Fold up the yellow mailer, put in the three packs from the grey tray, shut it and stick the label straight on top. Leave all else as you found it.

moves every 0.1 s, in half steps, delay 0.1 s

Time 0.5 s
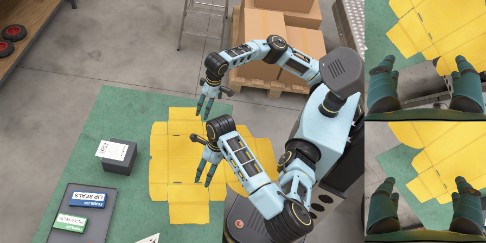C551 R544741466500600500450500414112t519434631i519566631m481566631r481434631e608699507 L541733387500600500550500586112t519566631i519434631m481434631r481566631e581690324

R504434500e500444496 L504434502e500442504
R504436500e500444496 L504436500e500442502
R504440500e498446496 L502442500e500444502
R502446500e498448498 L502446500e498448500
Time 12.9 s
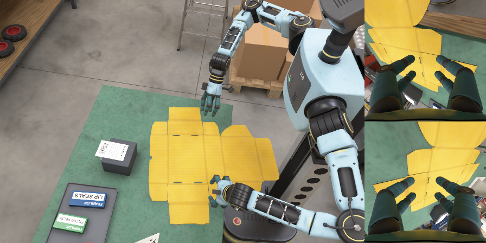C551 R546763475484585449513451414040t519472631i519528631m481528631r481472631e594689563 L549765380480585549492549413040t519528631i519472631m481472631r481528631e625694321

hold
hold
hold
hold
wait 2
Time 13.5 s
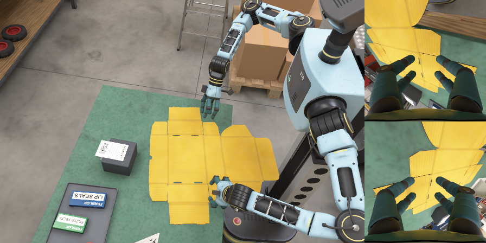C551 R546766475484585449513451414040t519472631i519528631m481528631r481472631e594691562 L549766380480585549492549413040t519528631i519472631m481472631r481528631e625694321

hold
R504498502
hold
hold
R502498500
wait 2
R502512500 L502512504
R502526498 L502524506
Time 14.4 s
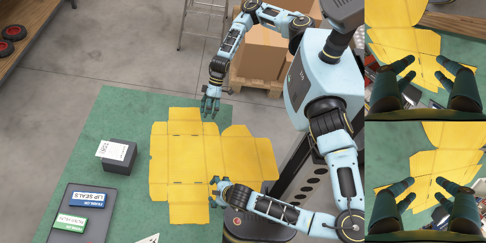C551 R546766475484585449513451414040t519472631i519528631m481528631r481472631e594691562 L549766380480585549492549413040t519528631i519472631m481472631r481528631e625694321

R502538498 L502536506
R502542498 L502540506
R502544498 L504544506
R504544496 L504542506
